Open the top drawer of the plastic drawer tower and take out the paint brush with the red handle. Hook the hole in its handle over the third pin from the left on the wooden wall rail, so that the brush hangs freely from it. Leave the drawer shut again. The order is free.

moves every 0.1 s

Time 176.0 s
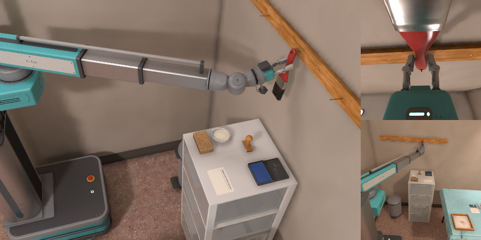C547 R599691502593474526473500596026e529704494

R507500502500500501500
R506500502
R504500501
hold
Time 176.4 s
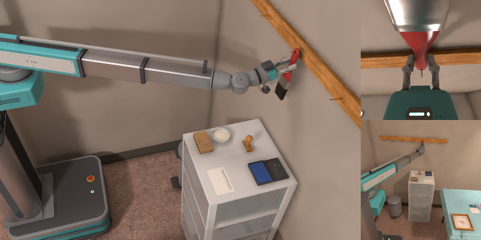C547 R602691503593475526473500596026e532704494

hold
hold
hold
R500500500500500500526
hold
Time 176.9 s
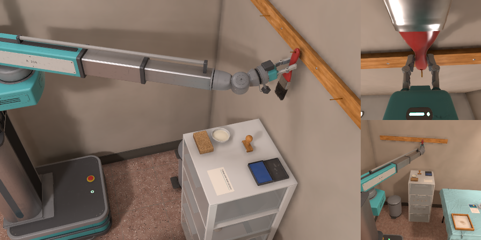C547 R602691503593475526473500596028e532704494

hold
hold
hold
hold
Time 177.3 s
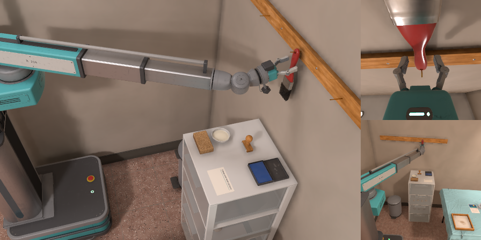C547 R602691503593475526473500596052e532704494

hold
hold
hold
R493499499
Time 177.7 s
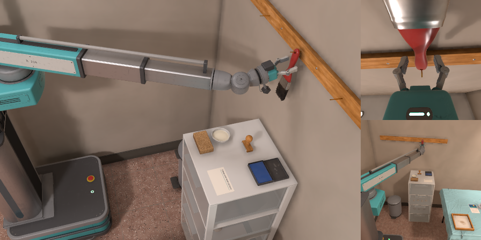C547 R602691503593475526473500596052e532704494

R486499497
R475499493
R466500490
R462500489
